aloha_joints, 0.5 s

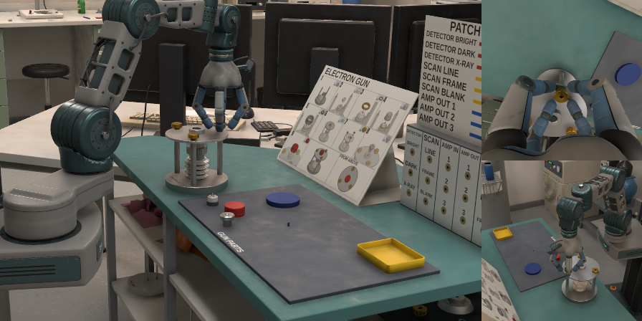R joints -57 18 22 80 -1 78 141, 473 407 159, 0 0 -100, -19 -98 0, 37, tips 0 -28 157, 28 0 157, 0 28 157, -28 0 157. Torso joints 586. Base. Camera 217 -1446 625, 16 94 -29, 99 -16 2
[-0.997, 0.308, 0.383, 1.404, -0.013, 1.355, 2.462, 0.23, 0.000, -0.028, 0.157, 0.028, 0.000, 0.157, 0.000, 0.028, 0.157, -0.028, 0.000, 0.157, 0.586, 0.000, 0.000, 0.000]

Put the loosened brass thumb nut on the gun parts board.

[-0.992, 0.301, 0.384, 1.405, -0.009, 1.352, 2.433, 0.05, 0.000, -0.019, 0.157, 0.019, 0.000, 0.157, 0.000, 0.018, 0.156, -0.018, 0.000, 0.156, 0.586, 0.000, 0.000, 0.000]
